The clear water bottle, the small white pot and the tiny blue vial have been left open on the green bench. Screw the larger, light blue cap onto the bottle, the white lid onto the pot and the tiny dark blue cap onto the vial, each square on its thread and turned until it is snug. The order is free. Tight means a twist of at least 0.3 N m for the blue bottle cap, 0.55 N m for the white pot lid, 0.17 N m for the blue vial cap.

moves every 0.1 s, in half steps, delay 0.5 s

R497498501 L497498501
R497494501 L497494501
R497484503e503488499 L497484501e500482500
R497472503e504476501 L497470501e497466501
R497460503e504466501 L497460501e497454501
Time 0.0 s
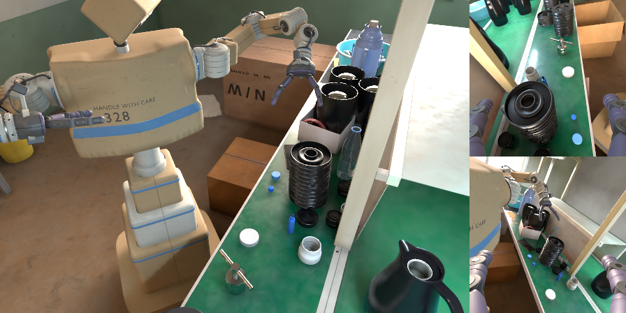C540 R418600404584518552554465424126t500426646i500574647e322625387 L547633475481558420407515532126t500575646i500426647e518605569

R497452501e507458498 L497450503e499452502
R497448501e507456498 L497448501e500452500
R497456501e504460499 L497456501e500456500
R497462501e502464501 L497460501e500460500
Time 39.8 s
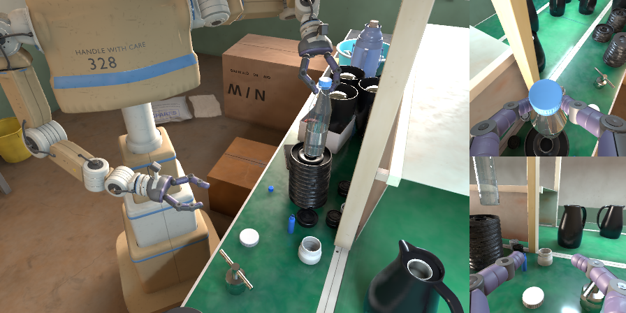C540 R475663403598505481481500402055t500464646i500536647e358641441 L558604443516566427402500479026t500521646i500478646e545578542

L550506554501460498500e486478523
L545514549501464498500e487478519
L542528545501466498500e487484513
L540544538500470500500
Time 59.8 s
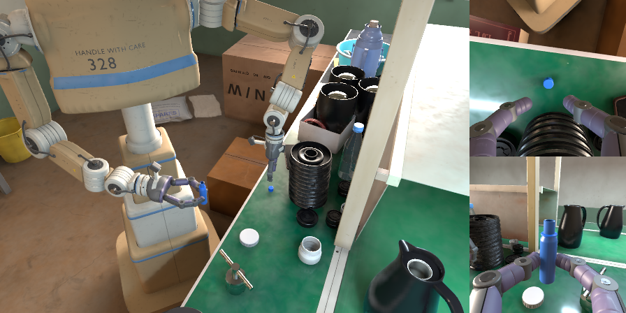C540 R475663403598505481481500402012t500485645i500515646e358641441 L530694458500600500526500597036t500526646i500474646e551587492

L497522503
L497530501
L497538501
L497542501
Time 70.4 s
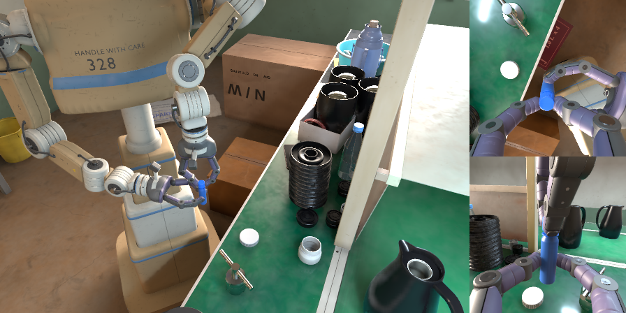C540 R475662402598505481481500402012t500486645i500515646e358641441 L476650402500600500400500507010t500513645i500486645e502548440

L497496503500506500500
L497496501500510500500
L499496502500512500500
L499496502499512502500
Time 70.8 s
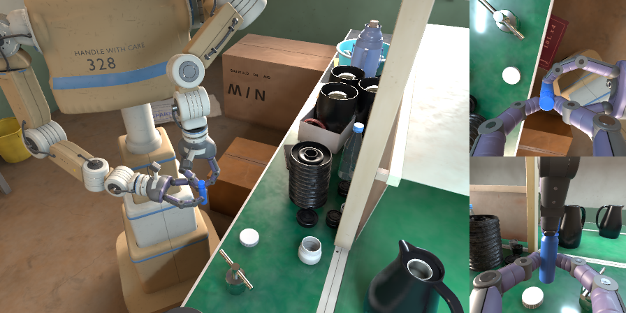C540 R475663402598505481481500402012t500486645i500515645e358641441 L476650402500600500401500514010t500513645i500486645e503549440

hold
Rt500531481i500458472
L497496503498502499500
hold
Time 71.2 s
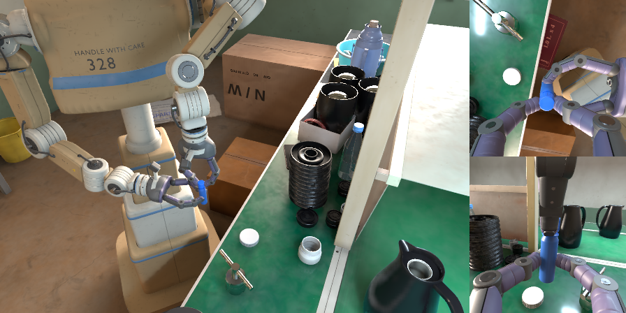C540 R475663402598505481481500402011t500486645i500514645e358641441 L476650402501600500402501519010t500513645i500486645e502548440

hold
Rt500529483i500460475 L499496502502502501500t500477488i500535479
Rt500527485i500463478 Lt500492497i500513495
Rt500525486i500465480 L499496502500502500500t500501500i500499500
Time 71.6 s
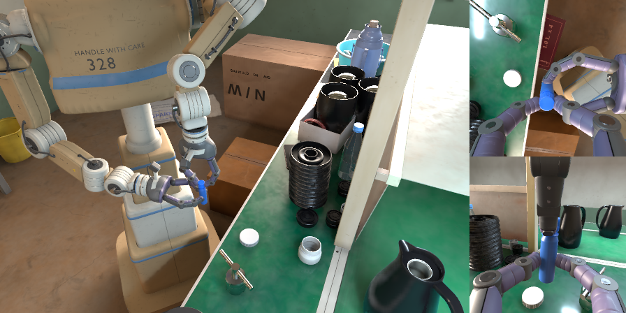C540 R475663402598505481481500402011t500486645i500514645e358641441 L476650402500600500403500522010t500513645i500486645e502548440

Rt500524487i500467482 Lt500503500i500497500
Rt500523488i500468483 L499496502500490500500t500504500i500496500
Ri500469484 L499498502500474500500t500512500i500488500
Rt500521489i500469484 L499500502500454500500t500512500
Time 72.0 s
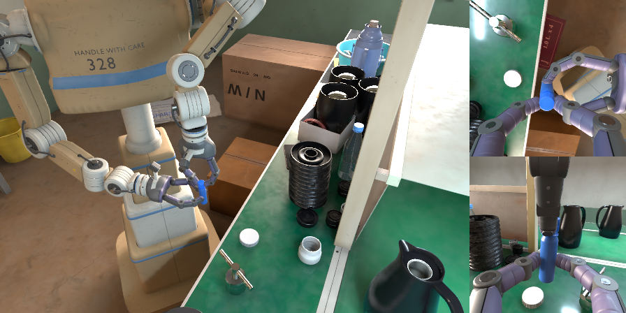C540 R475662403598505481481500402011t500486645i500514645e358641441 L476650402500600500403500523010t500513645i500486646e502548440

Rt500521490i500469484 L501500503500440500500t500508500i500493500
L499498502500448500500
L499498504500464500500
Rt500520490i500469484 L499498504498482499500
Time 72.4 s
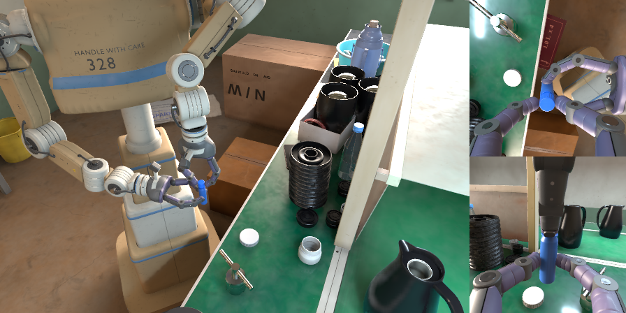C540 R475663403598505481481500402012t500486645i500515646e358641441 L476650402500600500402500518019t500518646i500482646e502548440

hold
Ri500470484 L499496502500500500500
hold
hold
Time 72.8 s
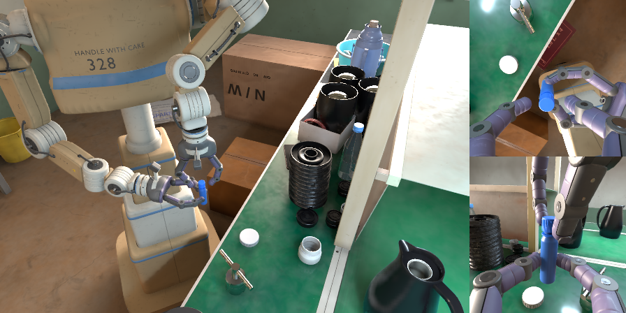C540 R475663403598505481481500402012t500486645i500515646e358641441 L476650402500600501402500479038t500528646i500473646e504551440

hold
hold
hold
R501498503
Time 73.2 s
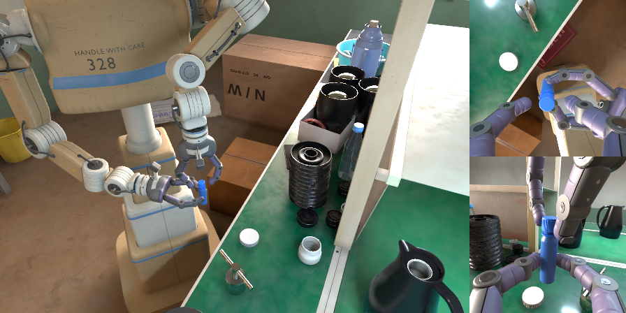C540 R475663403598505481481500402012t500486645i500515646e358641441 L476650402500600500403500477038t500528646i500473646e504551440

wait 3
L501498503t500496500i500504500
L504496501
Lt500496500
Lt500496500i500504500
Lt500496500i500504500
Lt500496500i500504500
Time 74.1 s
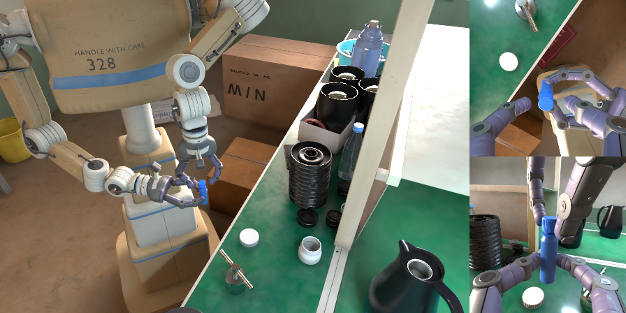C540 R475663403598505481481500402012t500486645i500515646e358641441 L476650402500600500403500477038t500528646i500473646e504551440

Lt500496500i500504500
Lt500496500i500504500
Lt500496500i500504500
Lt500496500i500504500
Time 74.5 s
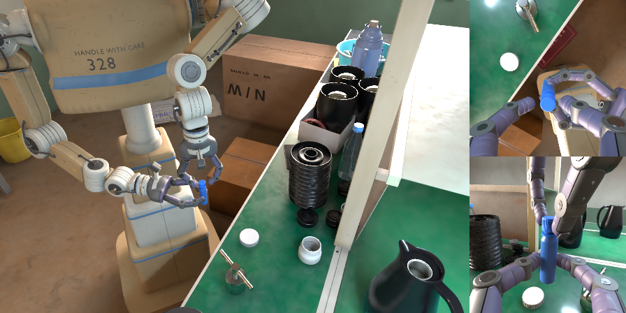C540 R475663403598505481481500402012t500486645i500515646e358641441 L477650402500600500403500477028t500522646i500478646e505551440

Lt500496500i500504500
Lt500499499i500503499
L499498502t500494497i500511496
Lt500489495i500518492
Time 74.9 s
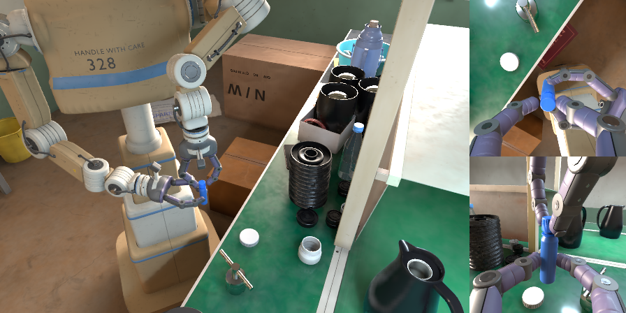C540 R475663403598505481481500402012t500486645i500515646e358641441 L477650402500600500403500477018t500517646i500483646e505551440

Rt500523489i500465480 Lt500483493i500524489
Rt500529483i500457471 Lt500474486i500535478
Rt500530482i500456470 Lt500470482i500541472
L499496502500508500500t500470482i500542471
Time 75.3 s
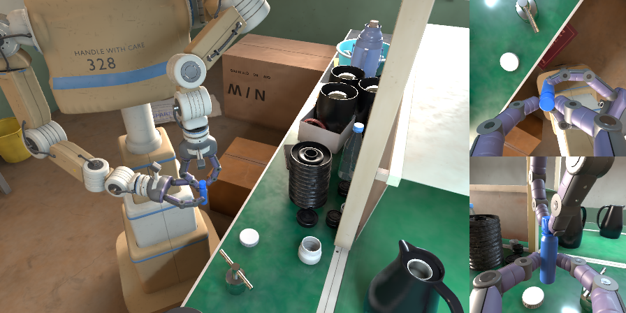C540 R475663403598505481481500402012t500486645i500515646e358641441 L477650402500600500403500477014t500515645i500485646e505551440

L499496502500518500500
L499496502500530500500
L499496504500540500500
L499496504500538500500
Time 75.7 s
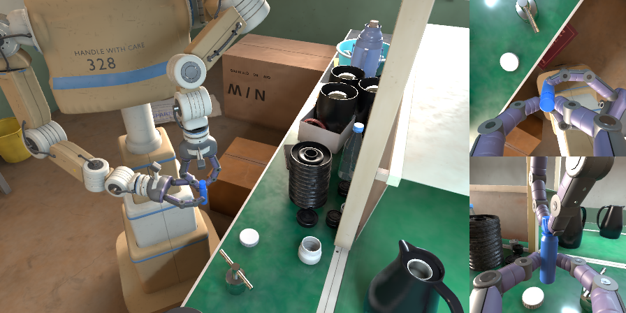C540 R475663403598505481481500402012t500486645i500515646e358641441 L477650402500600500403500477011t500513645i500486645e504551440

L499496502500526500500t500474486i500539475
L499496502498514499500t500471483i500543471
hold
hold
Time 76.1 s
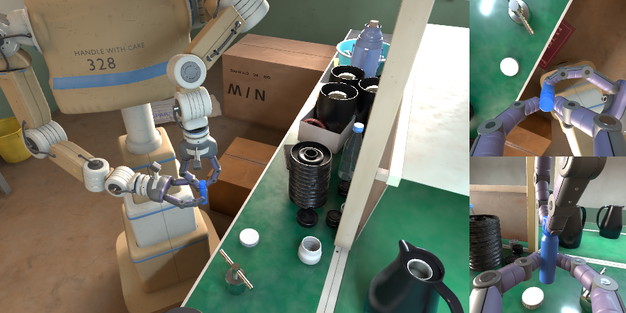C540 R475663402598505481481500402012t500486645i500515646e358641441 L477650402500600500400500493010t500513644i500486645e504550440

hold
hold
hold
L497494501
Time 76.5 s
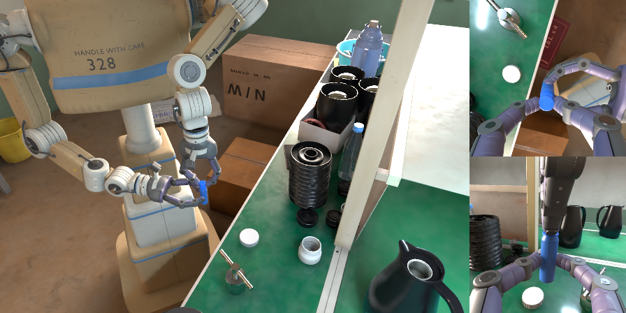C540 R475663403598505481481500402011t500486645i500515646e358641441 L477650402500600500400500509010t500513644i500486645e503549440

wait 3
L499496502500510500500
L499496502500520500500
L497496501500524500500
L497496501500524500500
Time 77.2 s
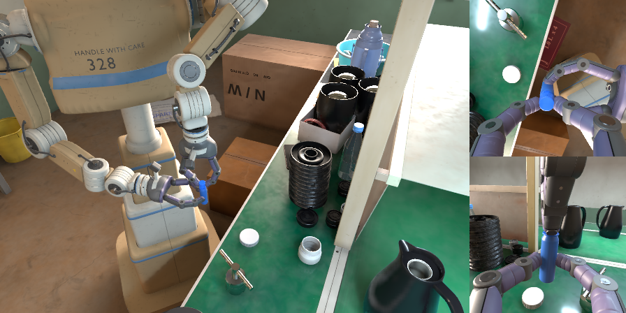C540 R475662402598505481481500402011t500486645i500515646e358641441 L477650402500600500400500509010t500513644i500486645e503549440

hold
hold
hold
L499496502500512500500
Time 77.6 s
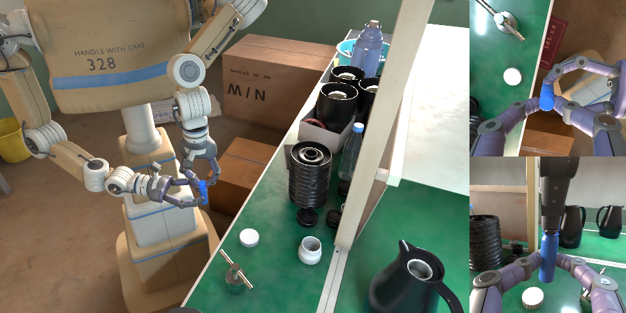C540 R475663402598505481481500402011t500486645i500514645e358641441 L477650402500600500402500518010t500513644i500486645e503549440

L499496502500522500500
L499494502499526502500
Rt500531481i500459473 L499494504499522502500
L499496504500514500500
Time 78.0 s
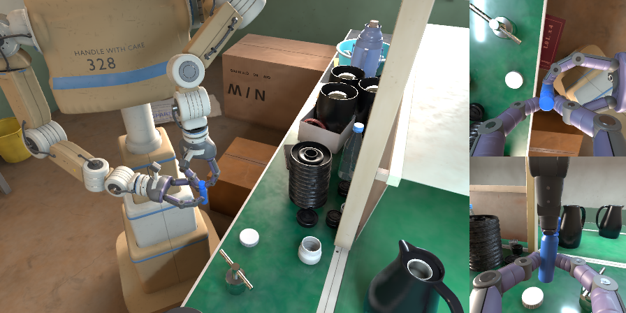C540 R475663402598505481481500402011t500486645i500514645e358641441 L477650402501600500403501526010t500513644i500486645e502548440

hold
L497496501500502500500
hold
L499496502500502500500
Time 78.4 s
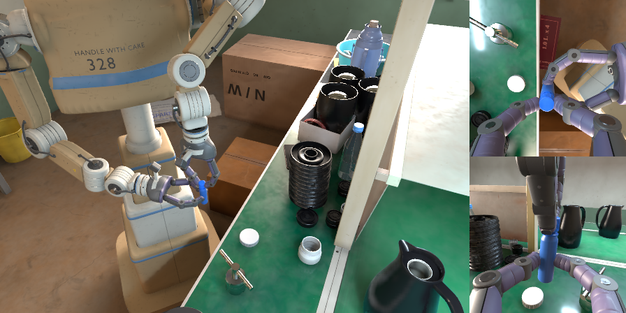C540 R475662403598505481481500402011t500485646i500513644e358641441 L477650402500600500409500540010t500513645i500486645e502547440

L499494502500508500500
L499494502500516500500
L499496502500520500500
L499496502500520500500
hold
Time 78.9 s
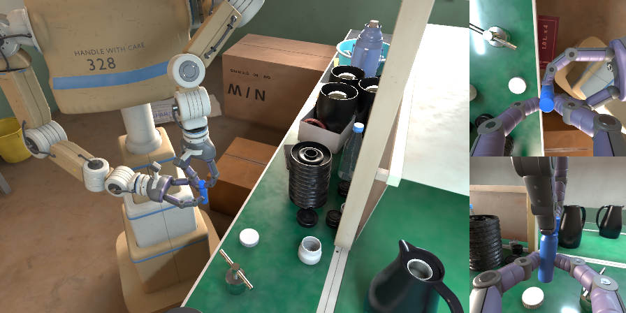C540 R475663403598505481481500402011t500485646i500513644e358641441 L476650402500600500409500542010t500513645i500486645e502547440

Rt500532480i500460475
hold
hold
Rt500529483i500464480 L497496501500504500500t500485493i500525488
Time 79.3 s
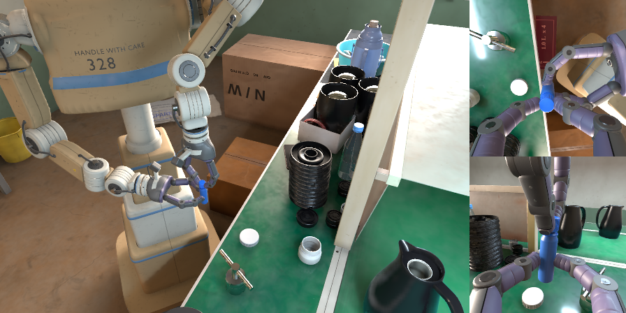C540 R475663402598505481481500402011t500485646i500513644e358641441 L477650402500600500414500550010t500513645i500486645e501547440

Rt500527485i500467483 Lt500500501i500501500
Rt500526486i500469484 Lt500502500i500498500
Rt500525487i500470485 L499496504t500503499i500496500
Rt500524488i500470485 L501498504496500501500t500509499i500490500
Rt500523488i500470485 L501500504489496503500t500512500i500489500
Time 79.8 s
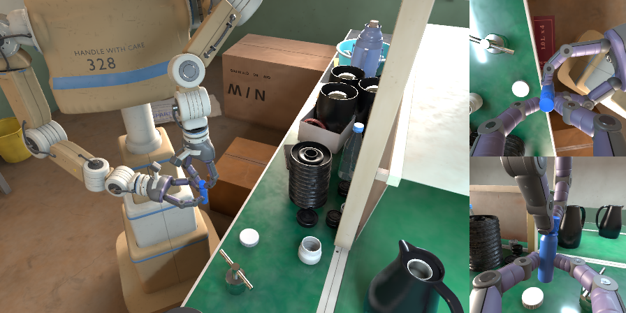C540 R475663402598505481481500402011t500485646i500513644e358641441 L477650402500600500416500554010t500513645i500486645e501547440

Rt500522489i500470485 L500504506480490504500t500508501i500493500
L502506507473486506500
L501506509468482508500
Rt500521489i500471485 L501508509467482510500e559524519
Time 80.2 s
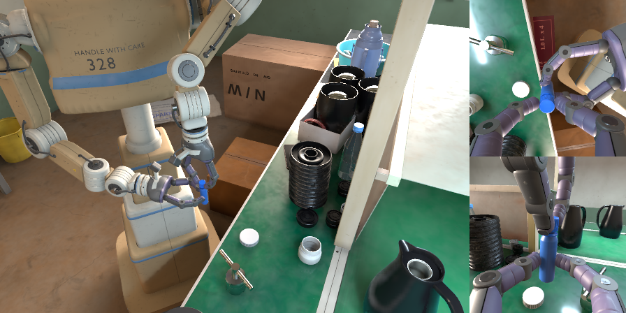C540 R475663403598505481481500402012t500486645i500514646e358641441 L476650402500600500417500555018t500517645i500482646e501546440

L499508508467482510500e554536516
L500508506465482512500
L498508506467484512500e551544519
L499510508466484514500e551560519
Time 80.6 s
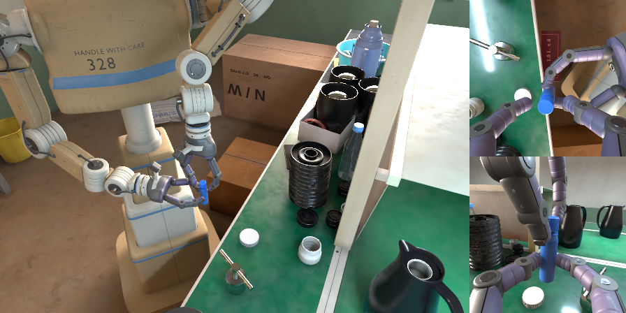C540 R475663403598505481481500402012t500486645i500515646e358641441 L477651402498599484413506548036t500527646i500474646e507546443

L500510506466484514500
L498510506465484516500e549570529
L496510505467486517500e558592547
L498508506470488515500e560590555
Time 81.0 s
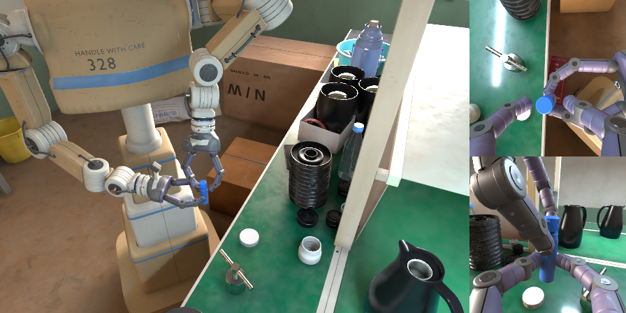C540 R475663403598505481481500402012t500486645i500515646e358641441 L477653403494591460406509534036t500527646i500474646e518551446

L501504504475490511500
L501500503483494507500
L500500500
hold
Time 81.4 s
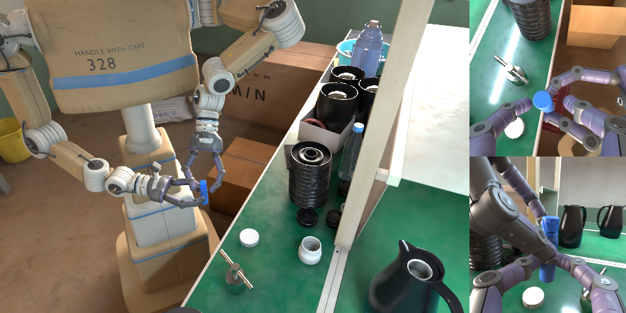C540 R475663403598505481481500402012t500486645i500515646e358641441 L476656403490578438402505521036t500527646i500474646e528564451

hold
L497496501
L497496501500498500500t500496500i500504500
L498496499
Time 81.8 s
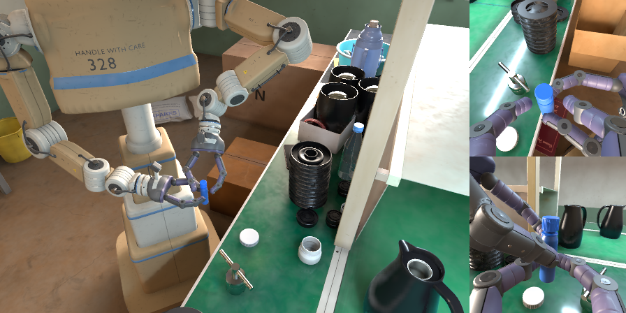C540 R475663403598505481481500402012t500486645i500515646e358641441 L477657404489568427401500515036t500527646i500474646e537579460

L499498497500498500500t500496500i500504500
Lt500496500i500504500
Lt500496500i500504500
Lt500496500i500504500
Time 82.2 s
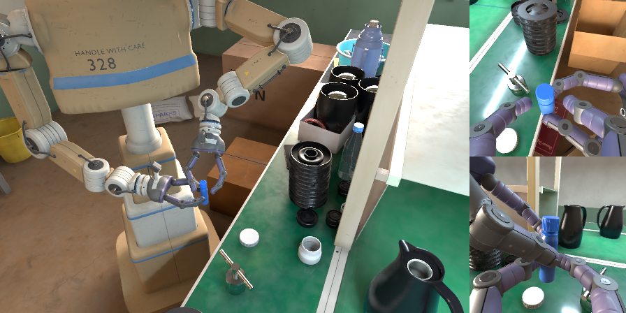C540 R475663403598505481481500402012t500486645i500515646e358641441 L477657404489567427401500515036t500526646i500474646e537579461

Lt500496500i500504500
Lt500496500i500504500
Lt500496500i500504500
Lt500499500i500502500
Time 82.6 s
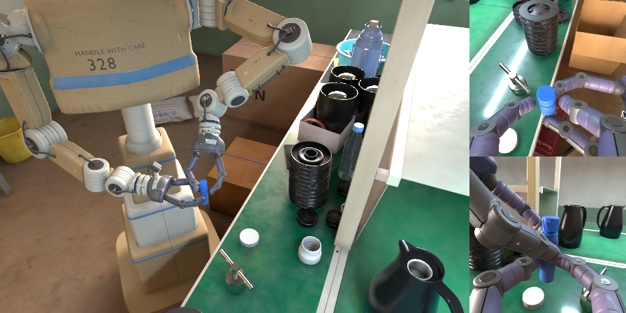C540 R475663403598505481481500402012t500486645i500515646e358641441 L477657403490567427401500514025t500521646i500479646e537579460

Lt500494498i500509497
Lt500490495i500516493
Lt500488495i500518492
Lt500487495i500519492
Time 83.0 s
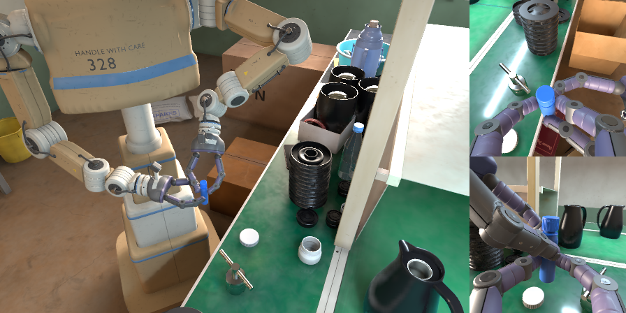C540 R475663403598505481481500402012t500486645i500515646e358641441 L477657403490567427401500514017t500516646i500483647e537579460

Li500518493
hold
hold
Rt500511496i500485494 L499498502498498499500
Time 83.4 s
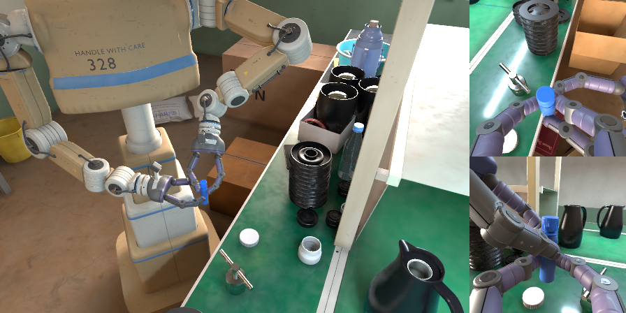C540 R475663403598505481481500402012t500486645i500515646e358641441 L477657403490567427401500514014t500515645i500484646e537579460

Rt500501500i500499500
Rt500498500i500502500
Rt500496500i500504500
Rt500490499i500510499 L502496501
Rt500489500i500510500 L508494501
Rt500493500 L518490497
